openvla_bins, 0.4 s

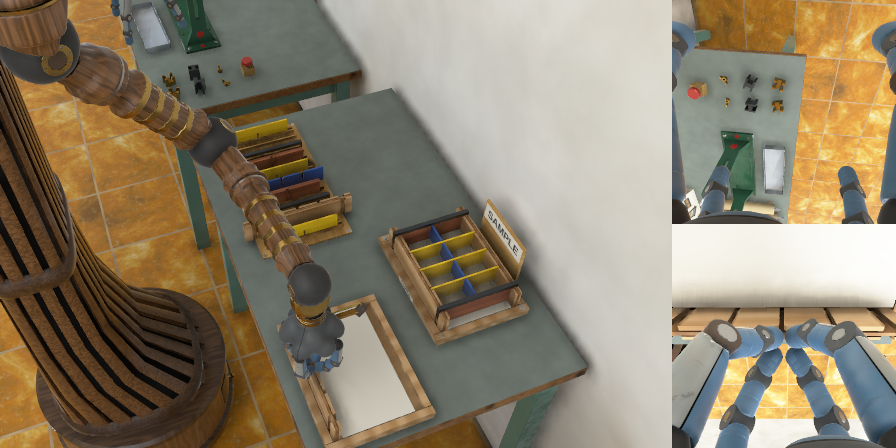R -50 299 1577, 0 66 75, -39 69 -61, 11, tips 0 -15 178, 15 0 178, 0 16 178, -16 0 179. L -541 -598 2111, 7 64 77, -35 74 -58, 195, tips 0 110 179, 110 0 179, 0 -110 179, -110 0 179. Base. Camera 1487, 0 -66 -76

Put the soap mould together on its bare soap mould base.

124 75 125 125 121 107 51 128 123 128 131 128 128 128 130 128 128 128 127 127 128 128 128 128 128 255 128 128 128 128 128 128 128 128 128 128 128 128 128 128 128
